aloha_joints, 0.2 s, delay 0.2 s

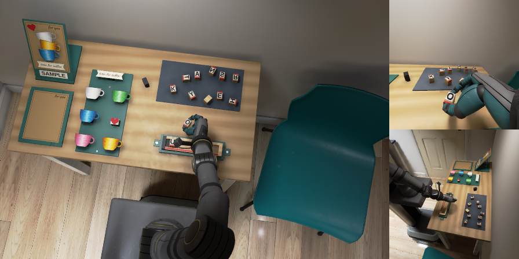R joints 88 24 68 143 -43 -16 55, 444 -22 875, 27 57 -78, 90 -44 -1, 12, tips 13 22 104, 13 55 105, 6 38 52. Torso joints 499. Base. Camera 122 -77 2068, 25 2 -97, 13 -99 1
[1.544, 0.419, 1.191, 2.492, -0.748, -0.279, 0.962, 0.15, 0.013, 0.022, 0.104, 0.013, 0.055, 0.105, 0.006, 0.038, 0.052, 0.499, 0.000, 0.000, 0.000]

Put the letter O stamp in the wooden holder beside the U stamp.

[1.915, 1.146, 1.482, 2.468, -1.123, 0.304, 0.653, 0.00, 0.014, 0.035, 0.101, 0.015, 0.043, 0.102, 0.006, 0.038, 0.053, 0.498, 0.000, 0.000, 0.000]
